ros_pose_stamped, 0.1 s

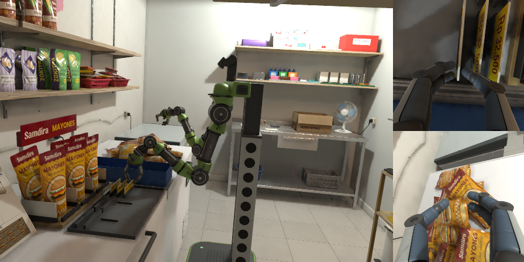R 588 -525 1103, 49 -60 -63, -87 -26 -43, 34, tips 0 -26 146, 12 25 146, -12 25 146. L 526 369 899, 0 34 -94, 100 0 0, 11, tips 0 15 145, 12 -14 147, -12 -14 147. Base. Camera 14 1954 1477, 11 -98 -17, -99 -12 6
right_pose: {position: {x: 0.5880, y: -0.5254, z: 1.1034}, orientation: {x: 0.669, y: -0.606, z: 0.425, w: 0.067}}
right_gripper: {position: 0.0345}
right_thumb: {thumb_x: 0.0000, thumb_y: -0.0263, thumb_z: 0.1457}
right_index: {index_x: 0.0115, index_y: 0.0251, index_z: 0.1462}
right_middle: {middle_x: -0.0115, middle_y: 0.0254, middle_z: 0.1464}
left_pose: {position: {x: 0.5259, y: 0.3688, z: 0.8987}, orientation: {x: -0.696, y: -0.697, z: -0.123, w: 0.123}}
left_gripper: {position: 0.0113}
left_thumb: {thumb_x: 0.0000, thumb_y: 0.0147, thumb_z: 0.1454}
left_index: {index_x: 0.0115, index_y: -0.0136, index_z: 0.1466}
left_middle: {middle_x: -0.0115, middle_y: -0.0136, middle_z: 0.1465}
base: {forward: 0.0000, left: 0.0000, turn_left: 0.000}

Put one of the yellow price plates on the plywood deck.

right_pose: {position: {x: 0.5878, y: -0.5254, z: 1.1035}, orientation: {x: 0.669, y: -0.606, z: 0.425, w: 0.067}}
right_gripper: {position: 0.0343}
right_thumb: {thumb_x: 0.0000, thumb_y: -0.0271, thumb_z: 0.1450}
right_index: {index_x: 0.0115, index_y: 0.0249, index_z: 0.1462}
right_middle: {middle_x: -0.0115, middle_y: 0.0258, middle_z: 0.1463}
left_pose: {position: {x: 0.5258, y: 0.3688, z: 0.8986}, orientation: {x: -0.696, y: -0.697, z: -0.123, w: 0.122}}
left_gripper: {position: 0.0029}
left_thumb: {thumb_x: 0.0000, thumb_y: 0.0098, thumb_z: 0.1453}
left_index: {index_x: 0.0115, index_y: -0.0086, index_z: 0.1466}
left_middle: {middle_x: -0.0115, middle_y: -0.0088, middle_z: 0.1465}
base: {forward: 0.0000, left: -0.0001, turn_left: 0.000}
